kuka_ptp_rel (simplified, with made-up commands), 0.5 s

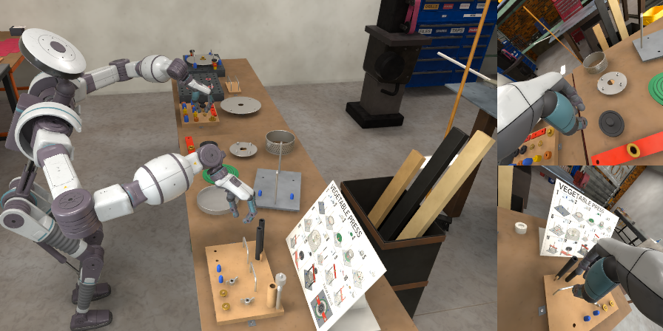R joints 95 81 -61 103 51 -81 65, 701 -638 170, 3 -6 -100, 71 -70 6, 24, tips 21 36 153, 29 81 155, 5 80 155. L joints 108 55 -70 114 59 -82 56, 750 221 194, 0 -1 -100, -100 0 0, 16, tips 21 -40 153, 30 -76 154, 6 -77 154. Torso joints 433. Base. Camera 354 -1709 1107, 27 80 -54, 95 -31 3

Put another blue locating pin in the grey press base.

R: PTP_REL {A1 -7.87, A2 12.56, A3 -4.10, A4 3.46, A5 2.91, A6 16.20, A7 -1.10}
L: PTP_REL {A1 -0.01, A2 -0.05, A3 -0.02, A4 -0.10, A5 -0.01, A6 0.02, A7 -0.04}
L: GRIP(15.7)
